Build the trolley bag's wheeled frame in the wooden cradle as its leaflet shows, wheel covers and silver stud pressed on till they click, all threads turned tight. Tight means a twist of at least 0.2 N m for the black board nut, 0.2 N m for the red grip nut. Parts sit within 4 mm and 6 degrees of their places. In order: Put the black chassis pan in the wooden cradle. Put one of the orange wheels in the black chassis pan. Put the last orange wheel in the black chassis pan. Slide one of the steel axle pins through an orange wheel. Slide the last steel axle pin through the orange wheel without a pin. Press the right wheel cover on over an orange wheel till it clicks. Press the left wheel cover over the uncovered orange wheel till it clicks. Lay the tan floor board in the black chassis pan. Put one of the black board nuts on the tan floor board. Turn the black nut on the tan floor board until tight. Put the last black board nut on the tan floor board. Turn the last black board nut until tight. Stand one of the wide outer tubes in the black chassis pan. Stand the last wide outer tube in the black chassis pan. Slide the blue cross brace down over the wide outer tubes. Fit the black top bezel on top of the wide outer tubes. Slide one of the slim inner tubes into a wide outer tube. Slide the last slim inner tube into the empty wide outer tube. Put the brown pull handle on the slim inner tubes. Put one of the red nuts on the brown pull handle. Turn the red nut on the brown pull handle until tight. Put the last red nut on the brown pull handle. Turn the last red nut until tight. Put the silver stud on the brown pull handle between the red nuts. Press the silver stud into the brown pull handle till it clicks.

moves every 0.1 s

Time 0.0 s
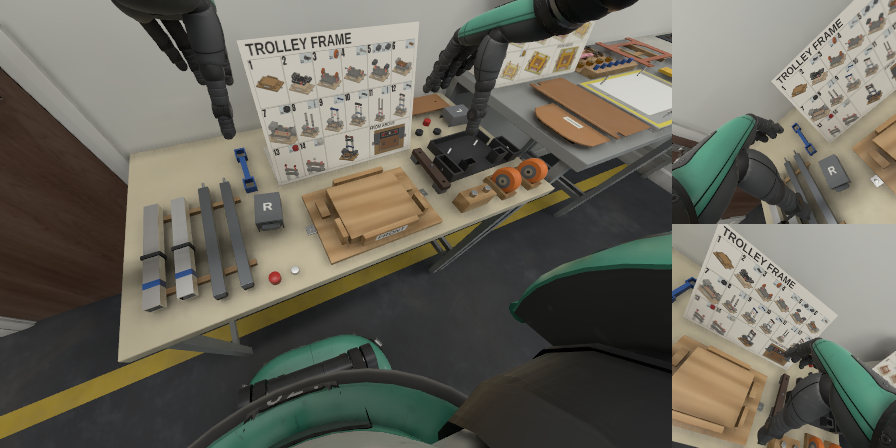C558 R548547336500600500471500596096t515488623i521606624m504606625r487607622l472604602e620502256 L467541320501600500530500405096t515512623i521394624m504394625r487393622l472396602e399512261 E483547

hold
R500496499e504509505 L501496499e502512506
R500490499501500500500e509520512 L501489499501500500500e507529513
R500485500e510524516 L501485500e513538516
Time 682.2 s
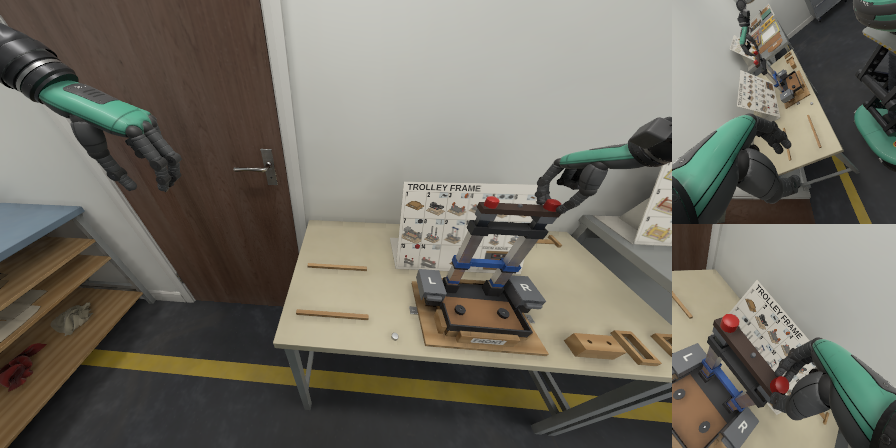C539 R614566349500600499475500597020t515530625i524565626m506565626r490540566l478539560e625527242 L424542330501600501400501491038t515480625i524427625m507426626r490460566l479461560e381544268 E505535

Rt500501499i500499499m500499499e499495499
Rt501513496i499494498m500494497r500501499l500500499
Rt503524491i498490496m499490495r500500497l501500497
Rt503530488i498486495m499486494
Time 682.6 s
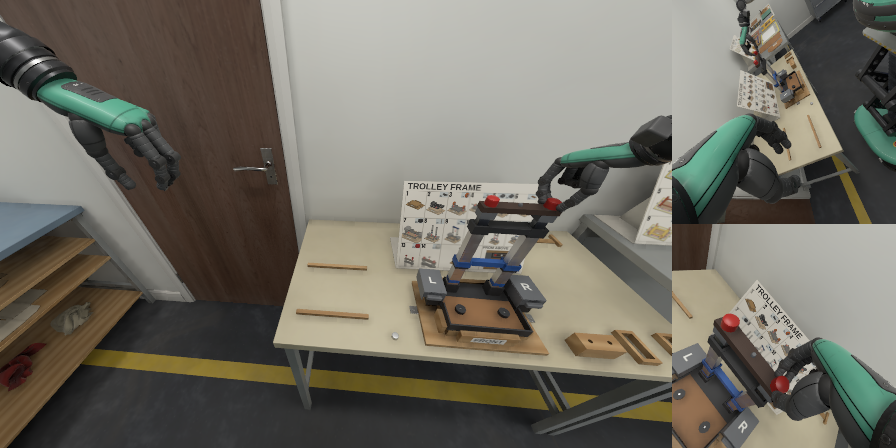C539 R614565348500600499475500597016t515533624i524564625m506564625r490540564l479539558e625525242 L424542330501600501400501491038t515480625i524427625m507426626r490460566l479461560e381544268 E505535

R500499500500501500500t504530487i498484494m499485493r500500497l501501497
R500499499500507500500r500500497l501501497
R499499499500512500500r500500497
R499498499501515500500t504528488i497485495r500500497l500500498
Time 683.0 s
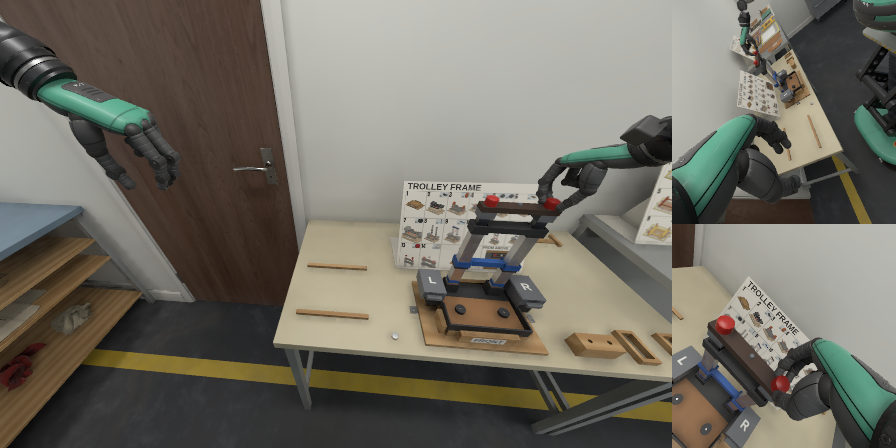C539 R614565348500600500485500599015t514534624i525563625m506563625r490540560l479540554e625525241 L424542330501600501400501491038t515480625i524427625m507426626r490460566l479461560e381544268 E505535

R500498500500515500500t505527489i497486495m500486494r500501497l500500498
R500499500500515500500t506525489l500500498
R500499500500515500500t507524490i497488496m500487494r500501498l500501498
R500499499500515500500t508523492i497489497m499487495
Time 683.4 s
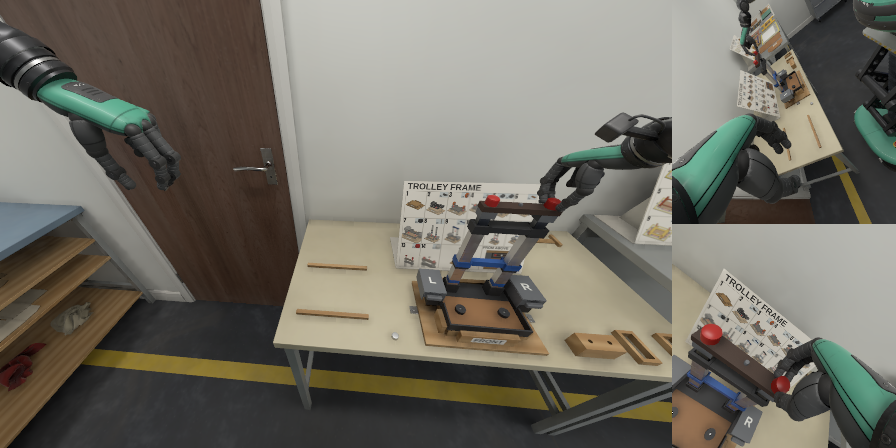C539 R614565348499600500506500600015t511533623i525562625m507564625r490541557l479540552e626525240 L424542330501600501400501491038t515480625i524427625m507426626r490460566l479461560e381544268 E505535

R500499499500515500500t509522492i497490497m499488495r499501499
R500499500500515500500t510521492r499501499l500501499
R500499500499515500500t511520493i497491497m499489496
R499499500499515500500t512519494r500501499
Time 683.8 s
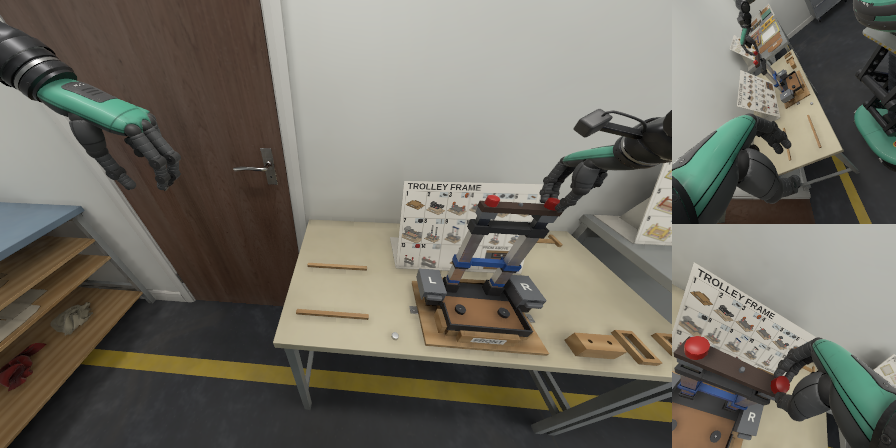C539 R614565348499600500526500597015t510533623i524562625m506564625r490542556l478542551e625525241 L424542330501600501400501491038t515480625i524427625m507426626r490460566l479461560e381544268 E505535

R499499500500515499500t513519494
R500499499500515499500
R500499499499516500500t514519494m500491496r500501500
R499499500499516500500e496491507
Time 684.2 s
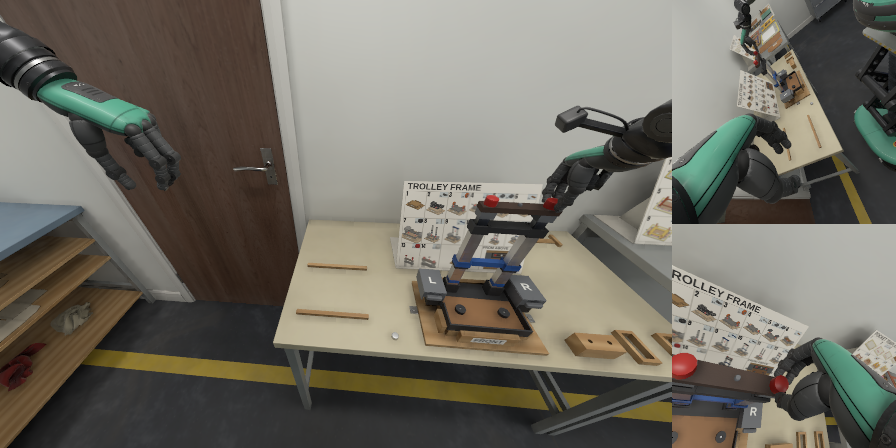C539 R614565348499600500545500589014t510533624i524563625m505562625r490543556l478542551e625523242 L424542330501600501400501491038t515480625i524427625m507426626r490460566l479461560e381544268 E505535

R499499500500515500500t515517494m500493497
R500499500500515500500i497491497m500494497
R500500500500514500500t514516495
R500499500500510500500
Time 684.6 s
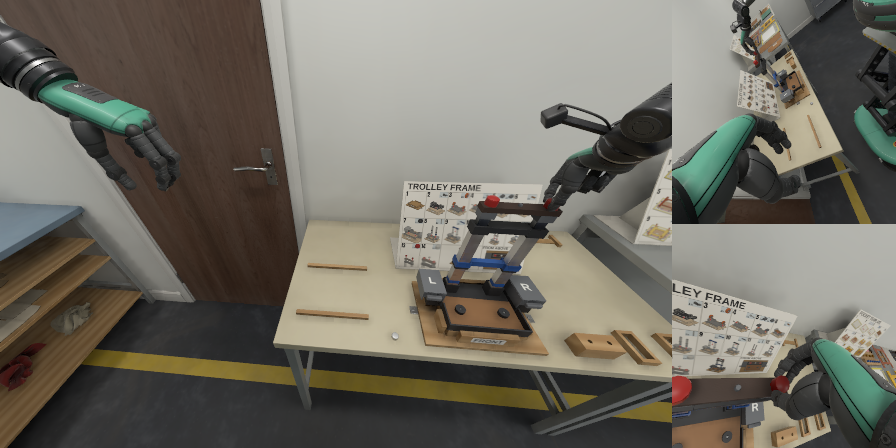C539 R614565349500600500561500579015t516533624i524563625m505563625r490543556l478542551e623521245 L425542330501600501400501491038t515480625i524427625m507426626r490460566l479461560e381544268 E505535

Rt509519493i497489496m500491496
Rt509521492i497488496m500489496
Rt509522491m500489495
Rt509523491i497487495m500488495
hold
Rt508523491
R500498499m501488495
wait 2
Rt508522492i497488496m500489496
Rt504511497i499494498m500495498
Rt500499500i500501500m500500499
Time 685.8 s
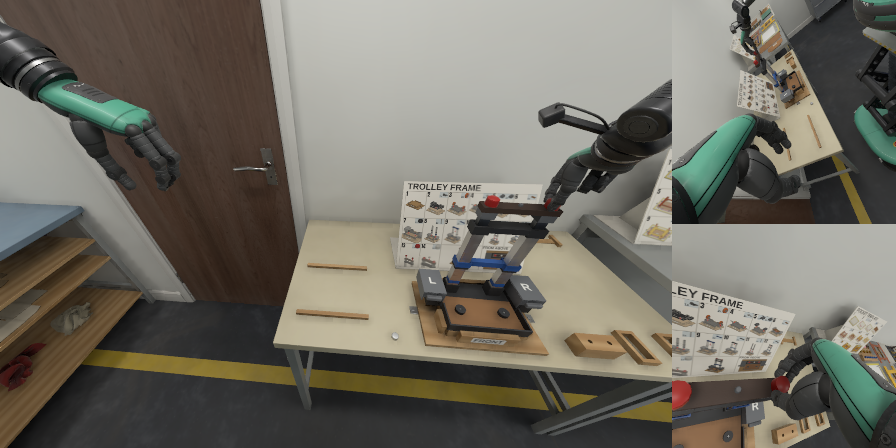C539 R614565348500600500562500578016t515533624i524563625m505564625r490543556l478542551e623521246 L424542330501600501400501491038t515480625i524427625m507426626r490460566l479461560e381544268 E505535

Rm500501500
Rt501499500i499502500m500501500
Rt501499500i499502500m500502500
Rt500497500i500503500m500503500
Rt500493500i500505500m500506500r500500503l500499501
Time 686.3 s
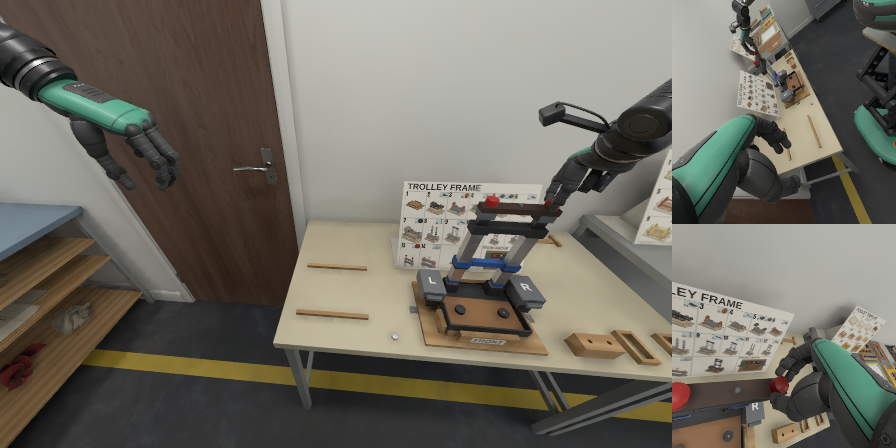C539 R614565348500600500563500578024t516529624i524567625m505567625r490543556l478542551e623521246 L424542330501600501400501491038t515480625i524427625m507426626r490460566l479461560e381544268 E505535

Rm501503500r500500504l501498505
Rt500496500i500502500r500499504l500499504
Rr500498506l500499503
Ri500499500l501498503
